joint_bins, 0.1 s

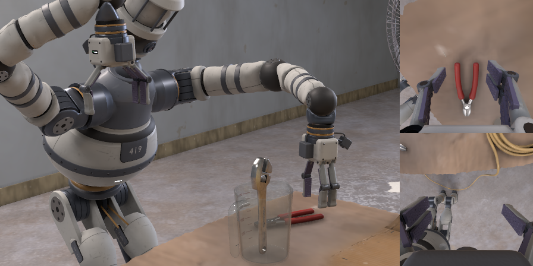R joints 168 51 77 96 -54 -113 49, 361 -264 317, 0 0 -100, 0 -100 0, 120. L joints 127 23 72 61 -72 -82 -77, 556 167 51, -3 -5 -100, 92 -38 -1, 74. Torso joints 346. Camera 1374 -1047 558, -69 69 -23, 72 70 -4

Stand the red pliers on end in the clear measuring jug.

128 128 128 128 128 128 128 255 128 128 128 128 128 128 128 157 128
